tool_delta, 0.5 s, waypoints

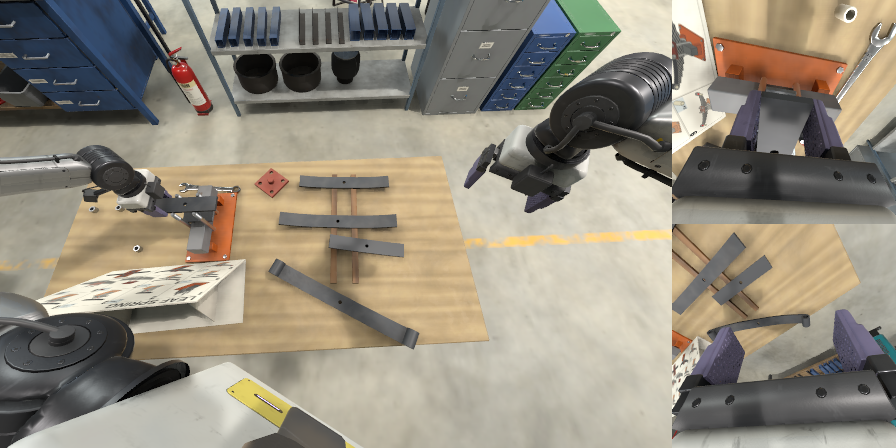R 286 358 211, 0 100 0, 89 0 -46, 94. L -489 601 301, -1 100 0, -5 0 100, 45. Base. Camera 1595, 0 93 38, 100 0 0

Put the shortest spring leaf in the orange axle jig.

R500500500 L500501540500499500490 B500500500
